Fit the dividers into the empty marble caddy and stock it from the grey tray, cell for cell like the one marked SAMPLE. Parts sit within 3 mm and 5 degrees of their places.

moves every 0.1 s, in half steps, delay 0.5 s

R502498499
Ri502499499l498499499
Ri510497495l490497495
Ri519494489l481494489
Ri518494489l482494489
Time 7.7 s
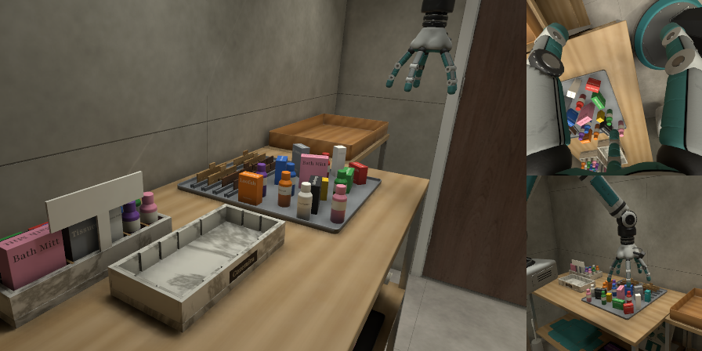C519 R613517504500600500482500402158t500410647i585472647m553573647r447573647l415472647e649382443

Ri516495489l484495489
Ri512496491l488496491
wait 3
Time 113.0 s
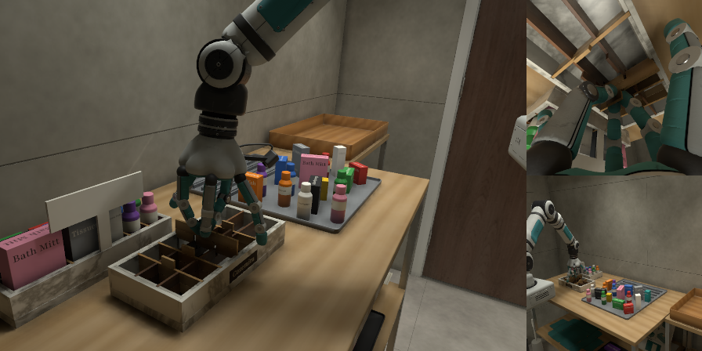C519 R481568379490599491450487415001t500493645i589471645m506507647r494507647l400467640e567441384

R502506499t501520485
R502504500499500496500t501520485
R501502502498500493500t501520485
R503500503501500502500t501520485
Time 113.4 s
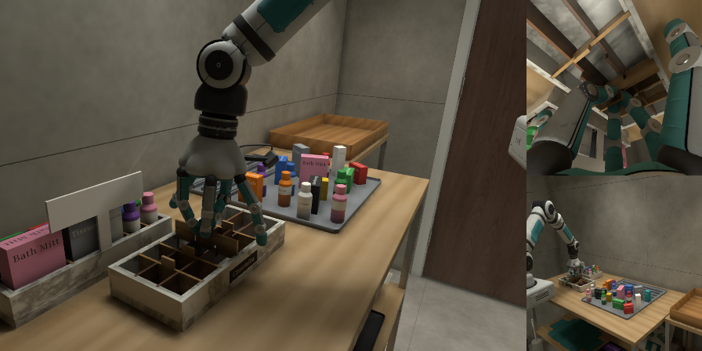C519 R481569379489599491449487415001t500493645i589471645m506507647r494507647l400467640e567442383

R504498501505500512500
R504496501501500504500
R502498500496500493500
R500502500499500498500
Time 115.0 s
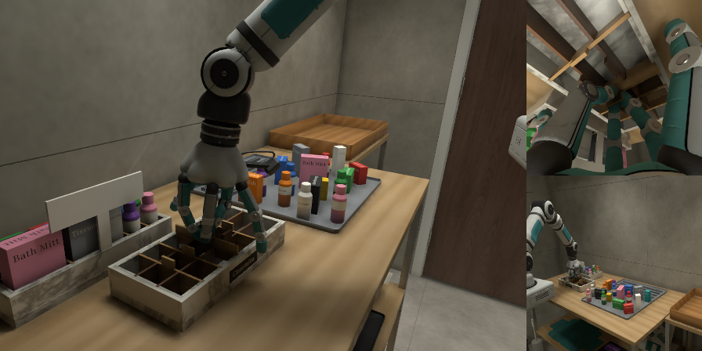C519 R481570378488599493449488415000t500494645i589471645m506507647r495507647l400467640e566442383

R504496501500500506500t501519486m486481484
R504494501500500506500t501520486
R504494501501500504500t501520485
hold
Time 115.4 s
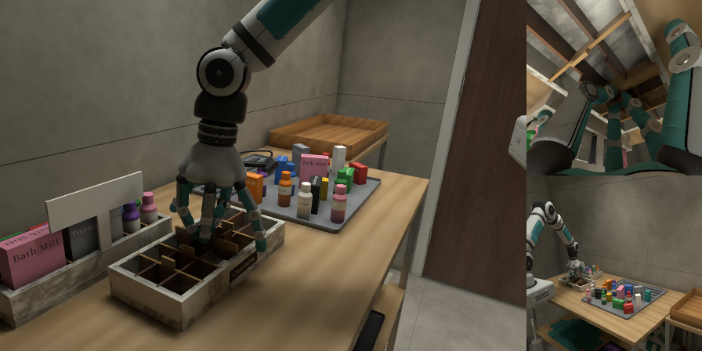C519 R481570379489599493449488415000t500494645i589471645m506507647r494507647l400467640e566442383

hold
Rt501520486m485481483
hold
R501498502498500500500
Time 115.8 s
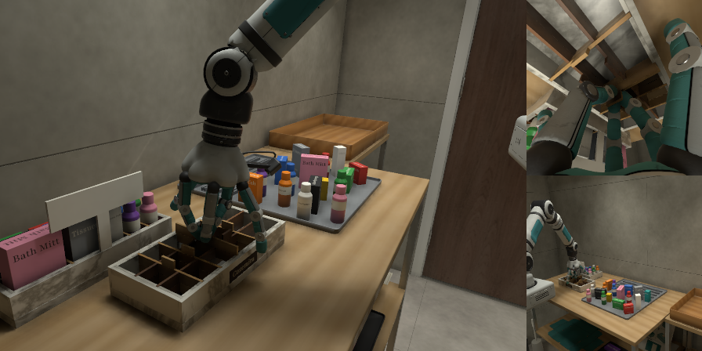C519 R481570379485599493450487415001t500493645i589471645m506507647r494507647l400467640e568441383

R499498504497500497500
R499498504497500495500
R501498502497500497500t501520486m486481483r513480483
R502500500500500502500t501520486
R502500500503500505500t501520486r513479483
R502500500499500498500t501520486
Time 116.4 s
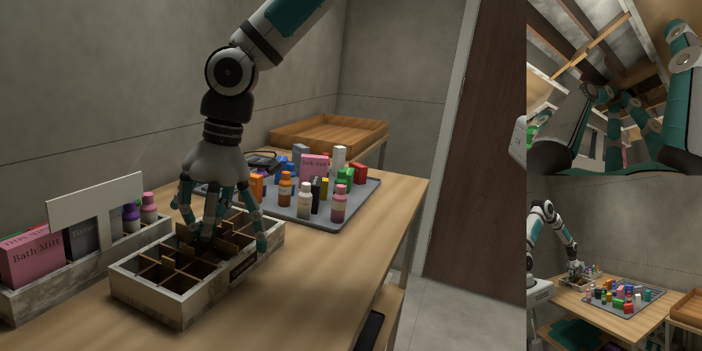C519 R481570379486599492450486415001t500493645i589471645m506507647r494507647l400467640e567441383

R501500502494500490500t501520486m485481483
R500500502499500498500t501520486
R502498499504500509500t501520486
R502498499501500502500t501520486
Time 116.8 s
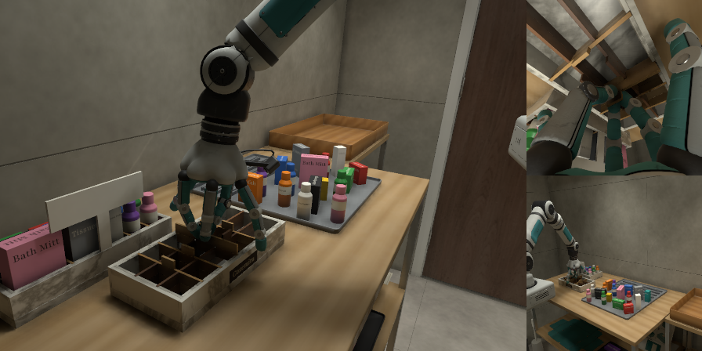C519 R481570379487599492450486415001t500493645i589471645m506507647r494507647l400467640e567441383

R500498500496500493500t501520486
R501500502498500500500t501520486
R505500503504500509500
R505500503501500502500t501519486m484481482r512480484
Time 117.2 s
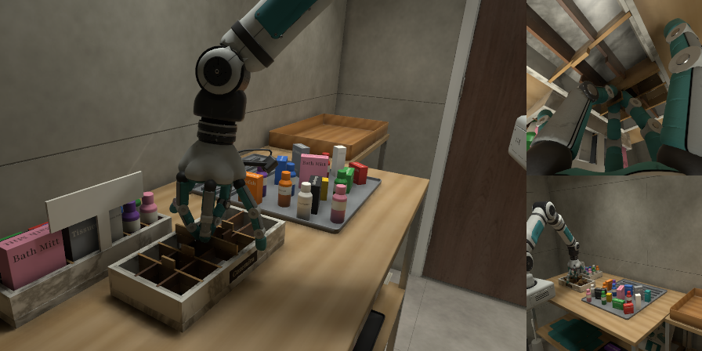C519 R481570379488599491449486415000t500493645i589471645m506507647r494507647l400467640e567442383

R501500502494500490500t501519486m486481484
R500500500499500498500
R500500498506500510500
R502500499501500502500
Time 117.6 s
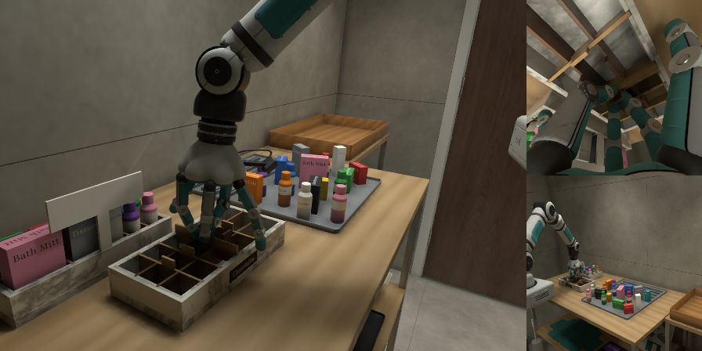C519 R481570379488599491450486415000t500493645i589471645m506507647r494507647l400467640e567442384

R502500500494500492500
R501500502498500500500
R505500503506500510500
R505500503501500502500
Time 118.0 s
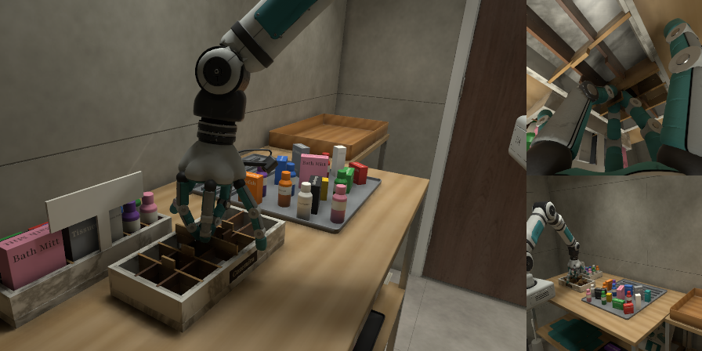C519 R481570379488599491450486415000t500493645i589471645m506507647r494507647l400467640e567442383

R501502502494500490500
R500502502496500493500
R502504500501500502500
R502504500503500505500
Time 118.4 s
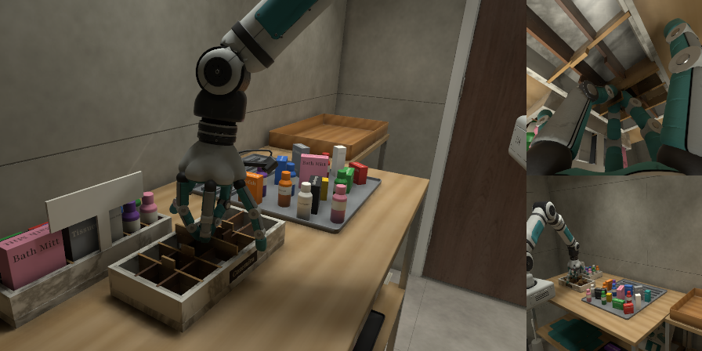C519 R481570379488599491450486415000t500493645i589471645m506507647r494507647l400467640e567442383

hold
hold
R501500502
R501496502497500497500
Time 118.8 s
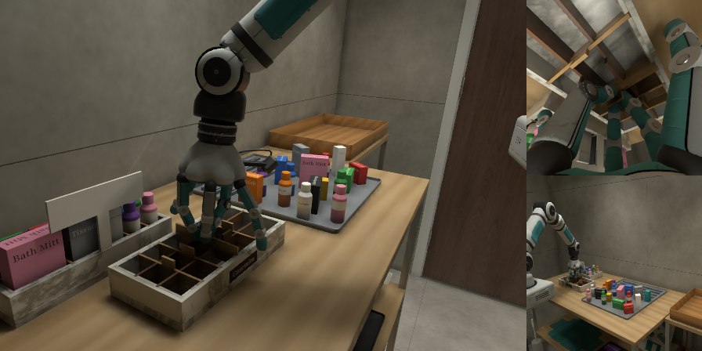C519 R481571379490599489449486415000t500493645i589471645m506507647r495507646l400467640e566443384

R501494502495500495500
R501492502497500495500
R502492500
Rt501519487m485481483r511480484
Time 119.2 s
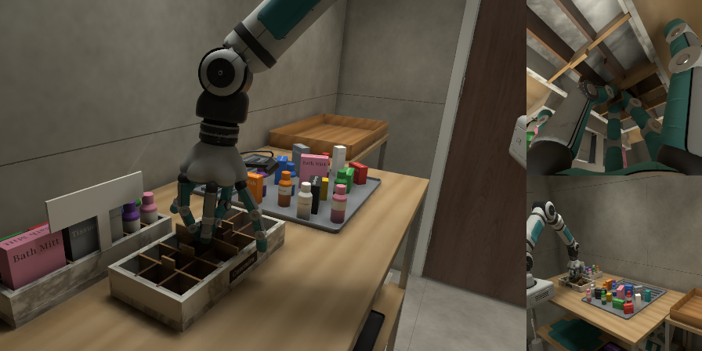C519 R481571379489599490450486415000t500493645i589471645m506507647r495507647l400467640e566443384

hold
hold
R504498501
R504498501501500502500
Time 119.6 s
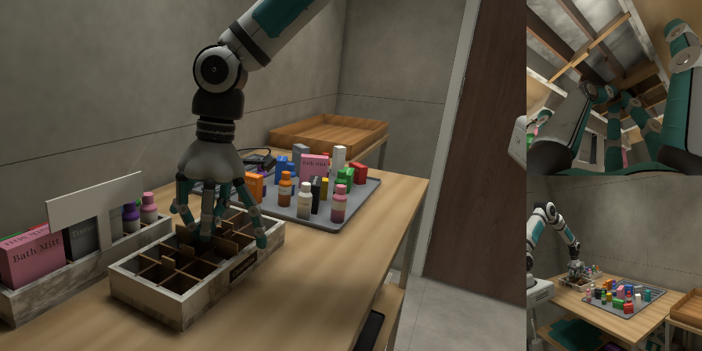C519 R481570379492599488449486415000t500493645i589471645m506507647r494507647l400467640e566443384

R504500499503500505500
hold
R504500501499500498500
R504500501497500495500
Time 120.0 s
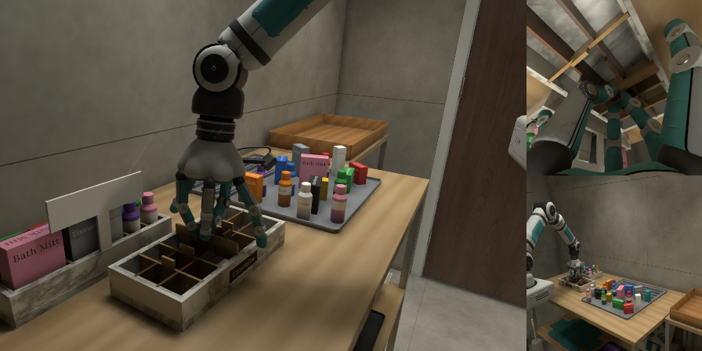C519 R481570379492599488449486415000t500493645i589471645m505507647r494507647l400467640e566443384

R504500501501500502500t501519487m485481482r511480485
R504500499505500512500
R504498501501500502500
R503498503496500491500
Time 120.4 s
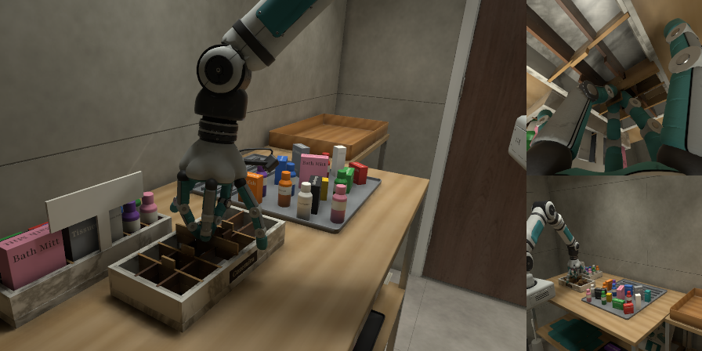C519 R481570379491599489449486415000t500493645i589471645m505507647r494507647l400467640e566443384

R503502503499502498500
R504500501504500509500
R502498499501500502500t501520486m486481483
R500500498496500493500
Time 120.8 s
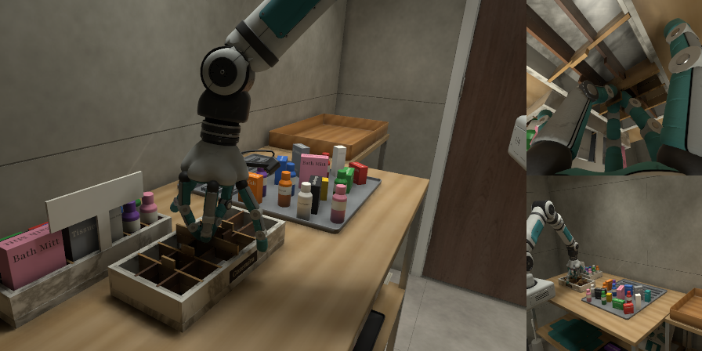C519 R482570379489599490450486415001t500493645i589471645m505507647r494507647l400467640e567442384

R500500500499500498500
R504500501504500509500
R504500501501500502500
R503500503496500491500
